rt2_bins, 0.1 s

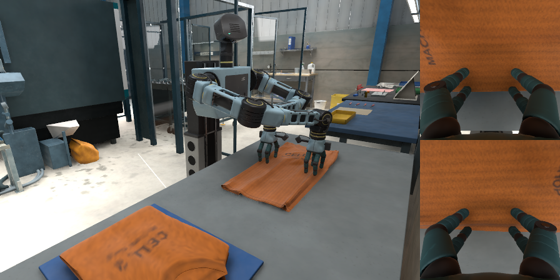R 508 13 34, 0 0 -100, 0 100 0, 69, tips 18 -43 131, 19 42 131, -19 42 131, -19 -42 131. L 292 11 34, 0 0 -100, 0 -100 0, 69, tips 19 43 131, 19 -43 131, -19 -43 131, -19 43 131. Base. Camera 794 -1022 486, -61 73 -31, 77 64 -2

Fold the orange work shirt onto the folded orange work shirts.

0 128 127 125 128 128 128 98 128 128 128 128 128 128 128 128 128 128 128 128 128 128 125 128 128 128 96 128 128 128 128 128 128 128 128 128 128 128 128 128 128 128
